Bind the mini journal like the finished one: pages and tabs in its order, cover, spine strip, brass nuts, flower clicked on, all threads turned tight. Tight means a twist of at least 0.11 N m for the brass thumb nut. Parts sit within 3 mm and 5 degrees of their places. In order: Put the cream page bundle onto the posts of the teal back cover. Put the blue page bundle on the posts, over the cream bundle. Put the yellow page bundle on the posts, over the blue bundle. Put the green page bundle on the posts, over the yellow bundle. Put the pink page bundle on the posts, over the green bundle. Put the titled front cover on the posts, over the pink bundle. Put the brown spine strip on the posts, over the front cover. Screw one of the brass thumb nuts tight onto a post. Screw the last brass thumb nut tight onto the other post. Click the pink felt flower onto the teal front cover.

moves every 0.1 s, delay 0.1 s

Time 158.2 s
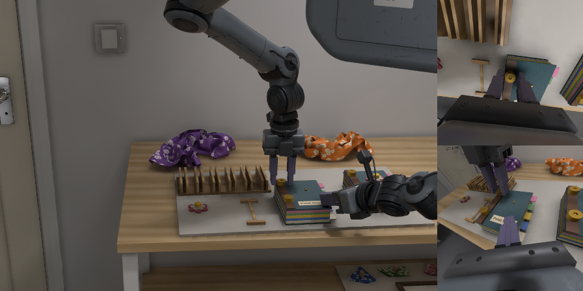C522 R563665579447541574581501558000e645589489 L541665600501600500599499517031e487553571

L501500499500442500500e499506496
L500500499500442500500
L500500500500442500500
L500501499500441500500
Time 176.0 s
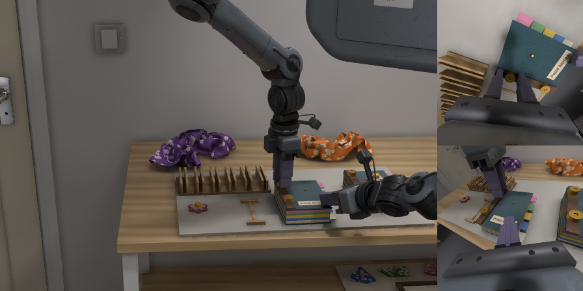C522 R563665579447541574581501558000e644589489 L541666600500600500539500408031e490548575

L500500500500442500500
L500500499500442500500
L500501499500441500500
L500501500500441500500
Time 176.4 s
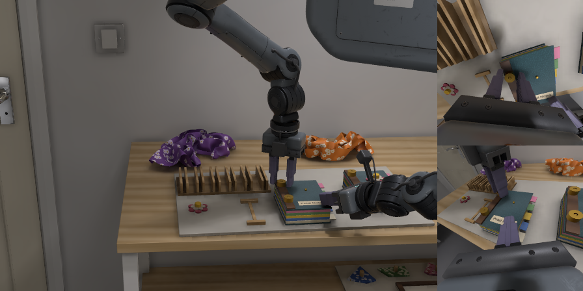C522 R563665579447541574581501558000e644589489 L541666600500600500596500472031e488551573

L500500500500442500500
L500500499500442500500
L500500499500442500500
L500501499500442500500
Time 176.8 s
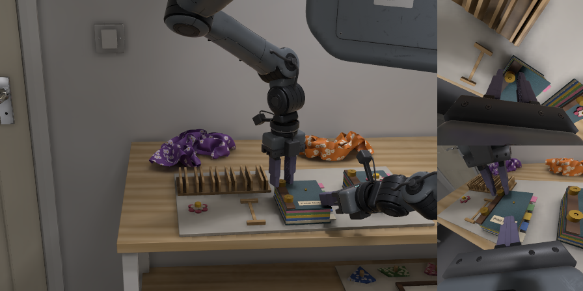C522 R563665579447541574581501558000e644589489 L541666600500600500582500557031e487555570

L500501499500442500500e500507496
L501500499500441500500
L501500499500442500500
L500501499499442500500
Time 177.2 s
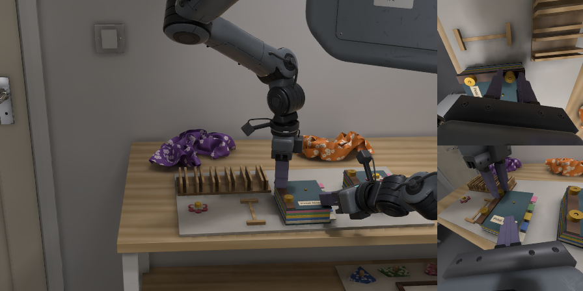C522 R563665579447541574581501558000e644589489 L541666600500600500507500600031e486558567

L500501500500442500500
L500500499500441500500
L500500499500441500500
L500500499499442500500
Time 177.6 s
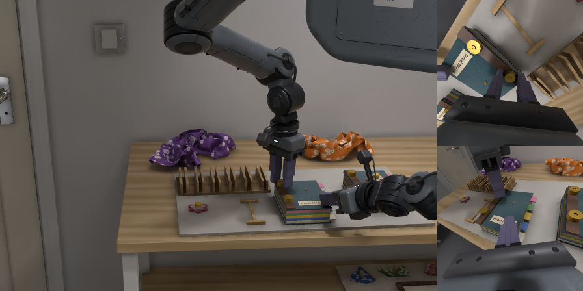C522 R563665579447541574581501558000e644589489 L541666600500600500427500568031e486563564

L500500499500442500500e501508494
L500501499500446500469
L501501500500466500500
hold
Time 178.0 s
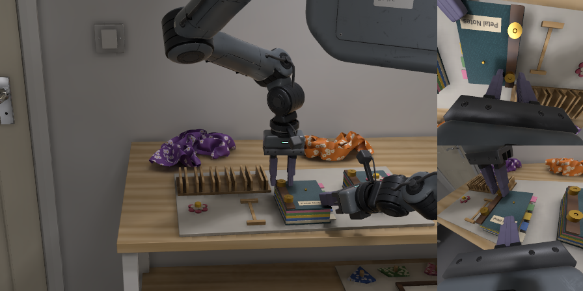C522 R563665579447541574581501558000e645589489 L541666600500600500401500489031e486567560

hold
L500500499500500500500
hold
L500500500500504500500
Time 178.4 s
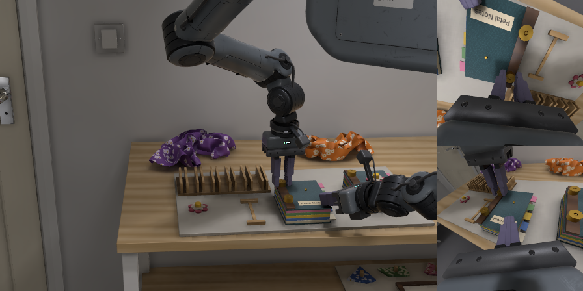C522 R563665579447541574581501558000e645589489 L541666600500600500402500479021e486567560

L500500500500525500500
L500500500500547500500
L500500500500556500500
L501500500500558500500
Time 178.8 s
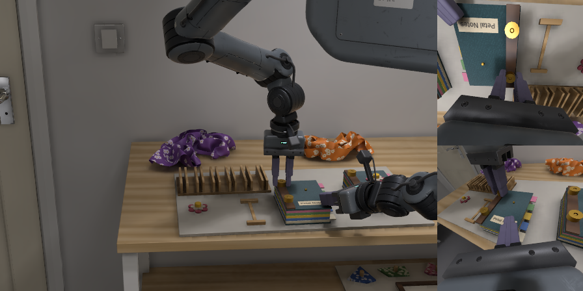C522 R563665579447541574581501558000e645589489 L541666600500600500401500515021e486566562

L501500499500559500500
L501499499500559499500
L501500499500559499500e500488509
L501500499500559500500
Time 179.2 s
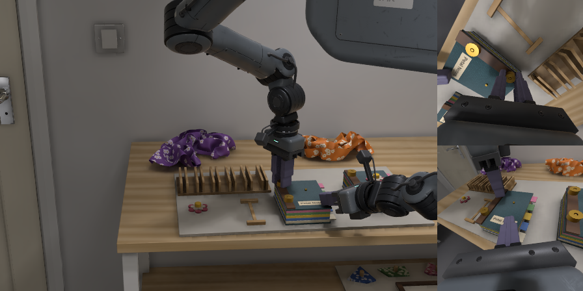C522 R563665579447540574581501558000e645589489 L541666600500600500449500586021e486562565

L500499499500559500500
L500500499500558500500
L500500499500558500500
L500499499500559500500
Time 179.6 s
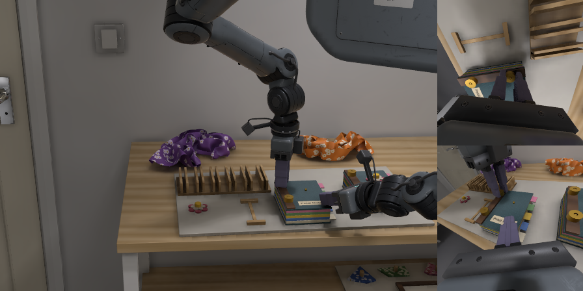C522 R563665579447540574581501558000e644589489 L541666600500600500535500594020e487557568

L500499499500559500500
L500500500500559500500
L500499500500559500500
L500499500500559500500e502489508
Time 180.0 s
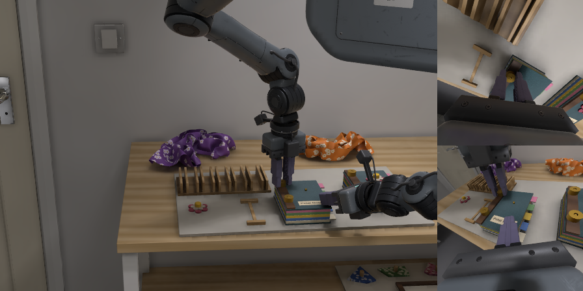C522 R563665579447540574581501558000e644589489 L541666600500600500595500532020e488554571

L500500500500559500500
L500499499500559500500
L500499499500559500500
L500500500500559500500
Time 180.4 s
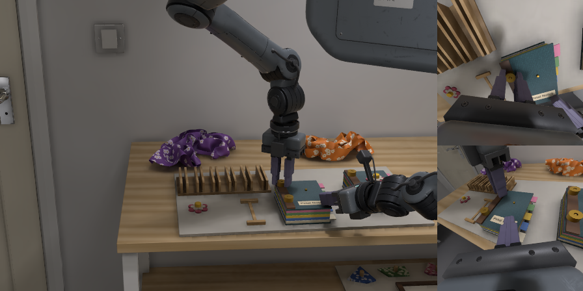C522 R563665579447540574581501558000e644589489 L541666600500600500585500447021e489550574

L501500500500559500500
L500500499500559500500
L500500498500559500500
L500500499500555500510e505490507
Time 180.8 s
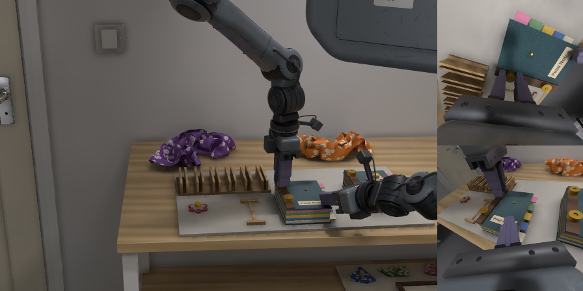C522 R563665579447540574581500558000e644589489 L541666600500600500512500401021e491547576

L501500498499535500500
L500500498499513500500
hold
hold
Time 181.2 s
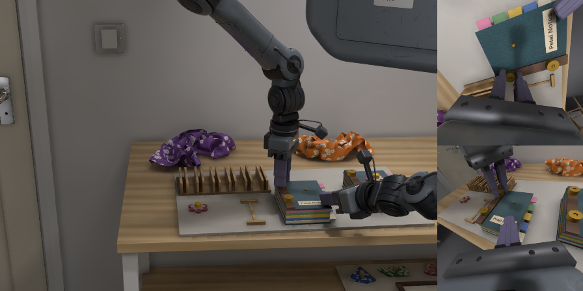C522 R563665579447540574581500558000e644589489 L541666600500600500460500408028e492545578

hold
R502505498
hold
hold
hold
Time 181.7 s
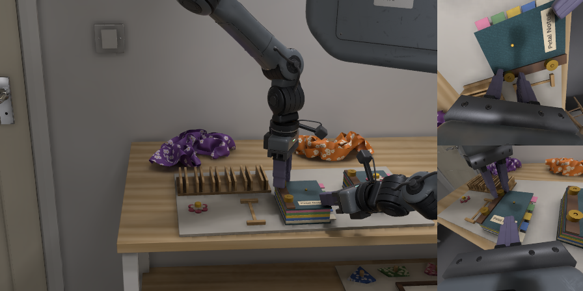C522 R563665579447541574581500558000e645589489 L541666600500600500460500408031e492544578

L500490500
L500481500
L500480500
L500485499
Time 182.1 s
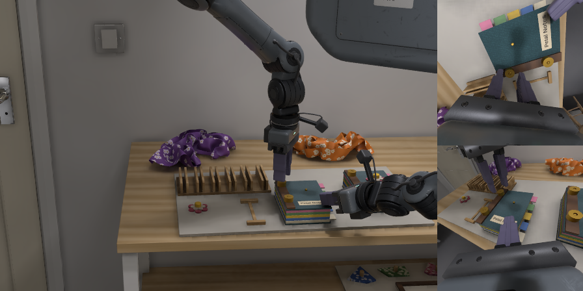C522 R563665579447541574581500558000e645589489 L541661600500600500461500408031e490542578

L500492499
hold
hold
hold
hold
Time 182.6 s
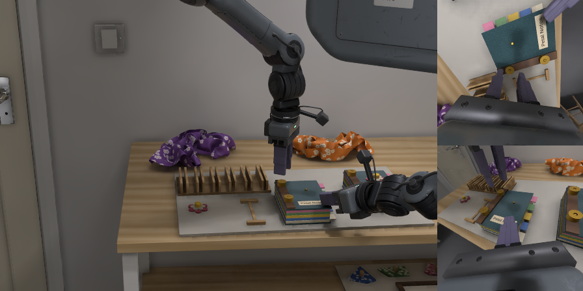C522 R563665579447541574581500558000e645589489 L541657600500600500460500408031e489540578

hold
hold
L500501498
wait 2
L500500500
hold
R502499498 L492501498502494499503
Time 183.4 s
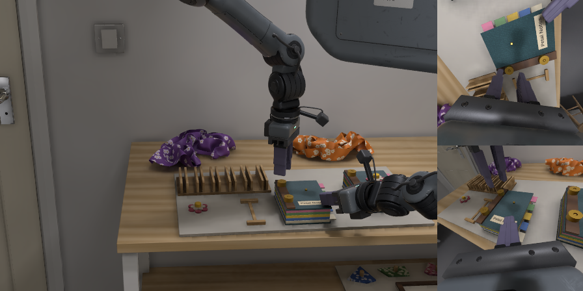C522 R563665579447541574581500558000e645589489 L541658600500600500460500408031e489540578

R502487498 L477503496506482499500
R501472497498500498500 L466505494510471498500
R504463493496500496500 L463504495513463496500
R512464482493501494540 L463504495514459494500
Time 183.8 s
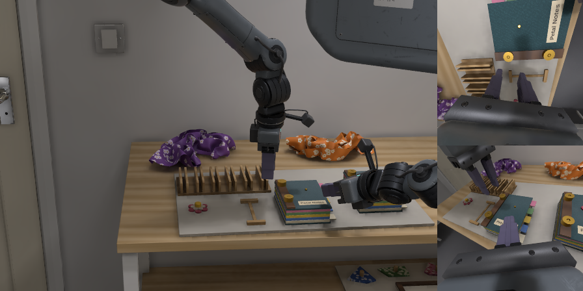C522 R564657577448544573581500558000e651587489 L530659599501599511492511401034e480539573

R521472466491502492540 L465505495515458492500
R526480456491502492540 L468505495515458489500
R526485456491502493540 L468504495515458486500
R521489464493502494540 L467504496515460484500
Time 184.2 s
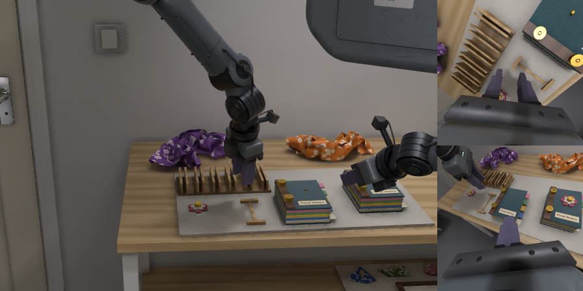C522 R573645562455559567583499556006e670583486 L515661597501594533555527421034e466536563

R516492473496501496540 L467504496515461482500
R510496482498500498540 L466505495514463480500
R504499492499500500540 L466506496513467480500
R500500499500500500538 L468507496511474483500
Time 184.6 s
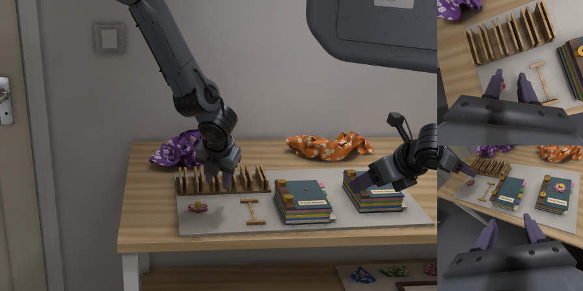C522 R579642551460565564583497555064e679580480 L500663595502585552594516471034e460535555

L473507496509482487500e501509497
L482505497505489492500e502507500
L493502499
L499501500501499499500
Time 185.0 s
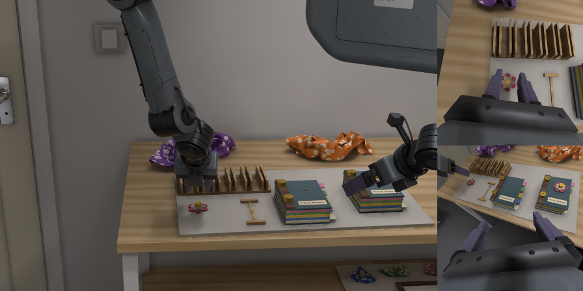C522 R579642551459565564583497555094e680580479 L490665594502579561600501496034e460538553

R500500500
hold
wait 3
L501500501
hold
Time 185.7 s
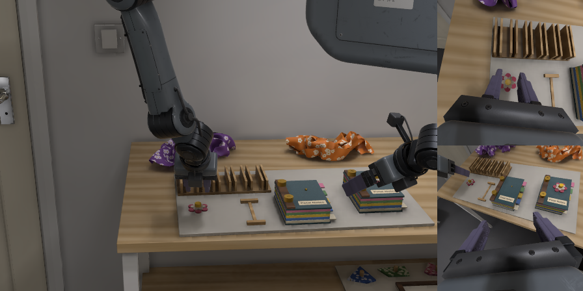C522 R579642551460565564583497555094e680580480 L490665594502579561600501496034e460539553

L500500501
hold
hold
L500511500
L500522500500501500500
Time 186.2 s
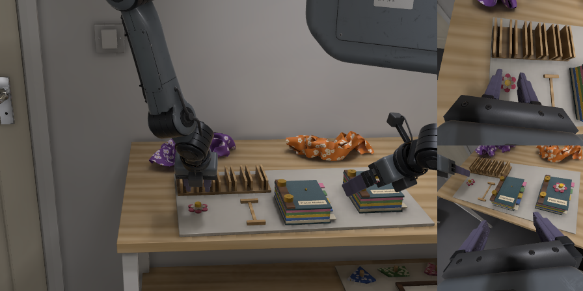C522 R579642551459565564583497555094e680580480 L490665594502579561600501496034e460539554

L500522499
L499515499
L500508500
L501502500
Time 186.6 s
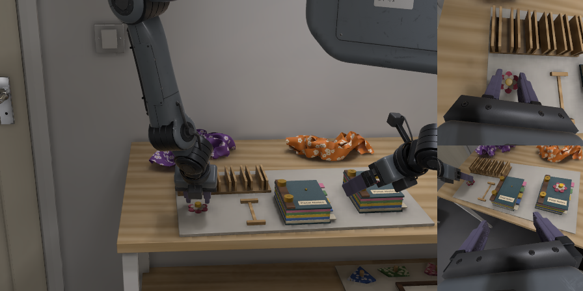C522 R579642551460565564583497555094e680580480 L490674594502579562600501495034e463546554

hold
L499500500500500500466
hold
L500500500
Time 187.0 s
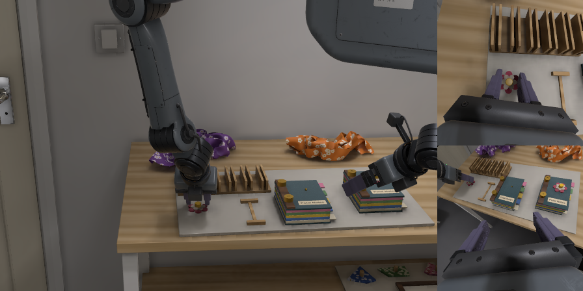C522 R579642551459565564583497555094e680580480 L490674594502579562600500495034e464546554

hold
hold
hold
hold
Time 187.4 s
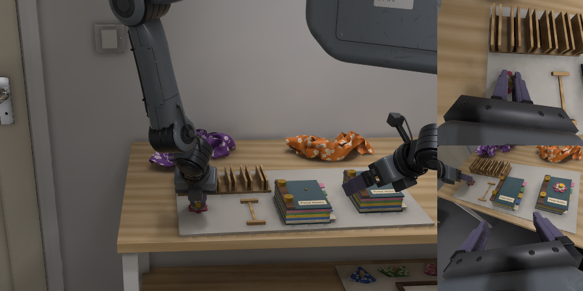C522 R579642551459565564583497555094e680580480 L490674594503579561600500495015e464546554

hold
hold
hold
hold
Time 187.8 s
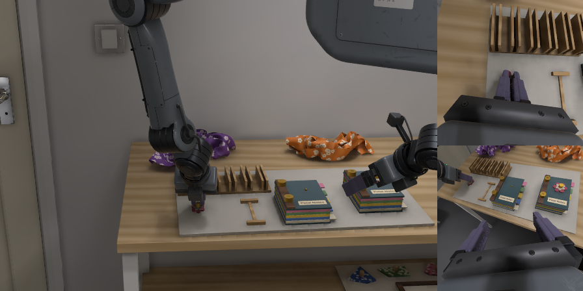C522 R579642551459565564583497555094e680580480 L490674594502579561600500495009e464546554

hold
hold
hold
L499500500
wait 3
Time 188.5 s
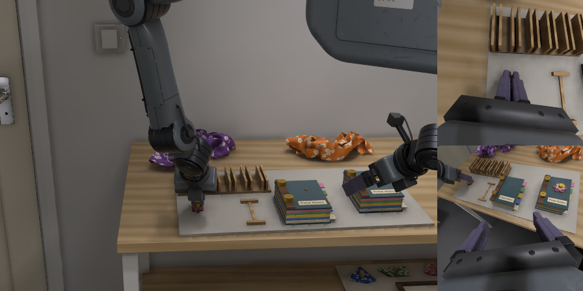C522 R579642551459565564583497555094e680580480 L490674594503579562600500495008e464546554

L500486500
L501470500
L505458501
L515454502
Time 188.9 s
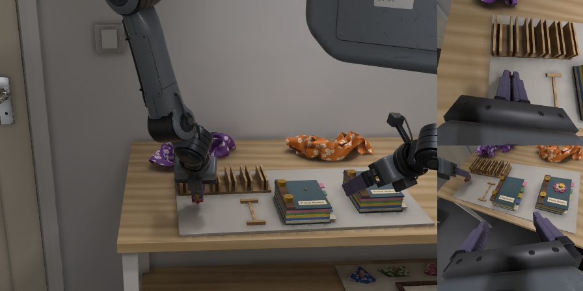C522 R579642551459565564583497555094e680580479 L490666594502579561600501496008e461541554

L533461503500502499500
L551473505500505499500
L561482506499509500500
L563487506499512500500
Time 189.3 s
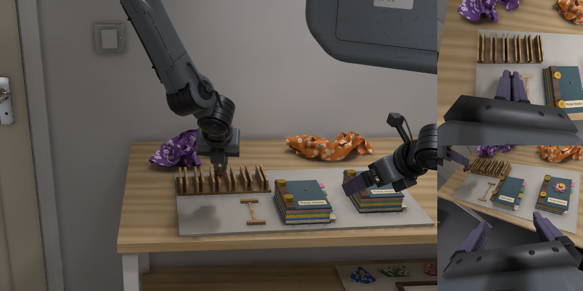C522 R579642551460565565583497555094e680580480 L507650595506579561600500490008e457531552

L562490506499515500500
L563493505499517500500e515512516
L564498505500517500500
L562505506501516499500
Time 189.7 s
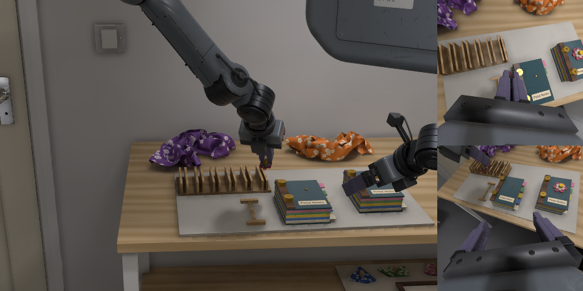C522 R579642551460565565583497555094e680580479 L535646597519580557595500467008e462536558

L552518504500513499500
L540528503500511499500
L524529501501508499500
L510525500501504500500
